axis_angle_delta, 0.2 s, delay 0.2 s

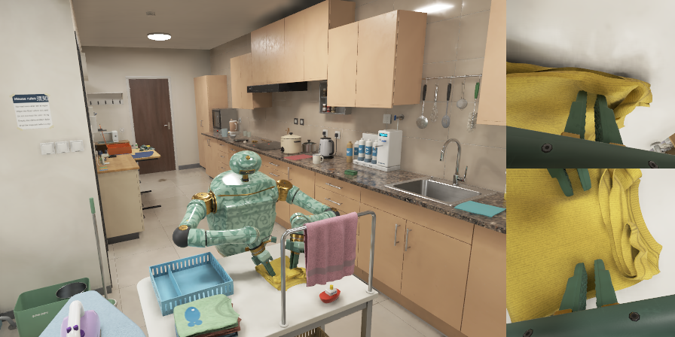R 508 -46 28, 21 39 -90, 98 -1 22, 12. L 513 65 31, 24 -30 -92, 97 6 23, 12. Base. Camera 1690 -656 824, -89 40 -22, 42 91 -3

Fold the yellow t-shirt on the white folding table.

right position: 0.3 0.1 0.1; rotation: 0.09 0.99 0.15 1.8; gripper: 1.0
left position: 0.0 -0.1 -0.1; rotation: 0.00 0.98 -0.18 3.1
base: 0.0 0.0 0.0
